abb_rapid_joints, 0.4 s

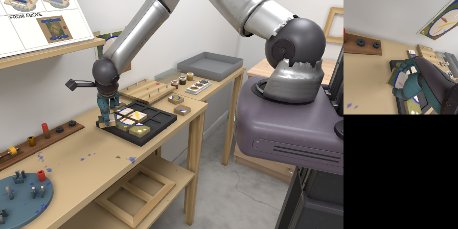R joints 29 66 40 94 77 -57 -56, 601 -79 938, -2 1 -100, 58 -81 -2, 51, tips 15 14 124, 23 80 125, 6 80 125, -10 41 57, -21 40 52. Torso joints 846. Base. Camera 153 585 1385, 25 -84 -49, -95 -30 2
MoveAbsJ [28.8,66.5,40.4,93.6,76.6,-57.1,-56.1], vmax, fine, tool0;
g_MoveTo 50.9;
Set_thumb [14.9,13.7,124.4];
Set_index [23.4,79.5,125.3];
Set_middle [5.8,79.7,125.0];
Set_ring [-9.6,41.4,56.8];
Set_little [-21.3,40.3,51.8];
Set_torso [846.2];
Set_base [0.0,0.0,0.0];

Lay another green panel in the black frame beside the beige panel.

MoveAbsJ [44.0,60.9,36.9,106.1,49.6,-26.4,-76.2], vmax, fine, tool0;
g_MoveTo 36.5;
Set_thumb [14.9,31.6,121.4];
Set_index [22.7,69.8,124.3];
Set_middle [5.5,71.1,123.2];
Set_ring [-10.5,42.1,56.2];
Set_little [-21.2,41.1,51.2];
Set_base [-0.1,-0.2,0.0];
